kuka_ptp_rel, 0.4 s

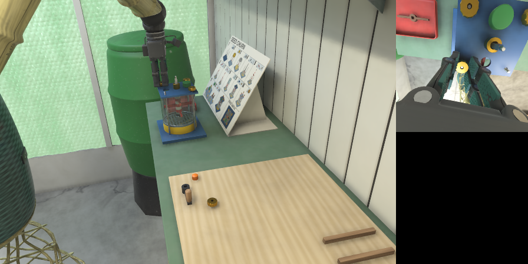R joints 143 -2 48 93 -29 -62 74, 659 183 190, 0 1 -100, -29 -96 -1, 22. Torso joints 527. Base. Camera 445 -900 555, 26 84 -47, 94 -33 -6

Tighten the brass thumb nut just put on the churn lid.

PTP_REL {A1 0.01, A2 0.01, A3 0.02, A4 -0.04, A5 0.05, A6 -0.06, A7 0.11}
GRIP(35.0)
